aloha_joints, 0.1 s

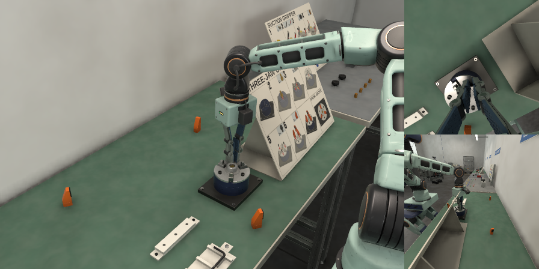R joints 73 53 84 106 126 -75 43, 467 -137 935, 0 2 -100, -30 -95 -1, 8. Torso joints 294. Base. Camera -5 614 1573, 51 -67 -54, -79 -61 0
[1.277, 0.922, 1.459, 1.846, 2.201, -1.314, 0.756, 0.06, 0.294, 0.000, 0.000, 0.000]

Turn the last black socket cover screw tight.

[1.274, 0.900, 1.443, 1.851, 2.210, -1.298, 0.838, 0.00, 0.294, 0.000, 0.000, 0.000]
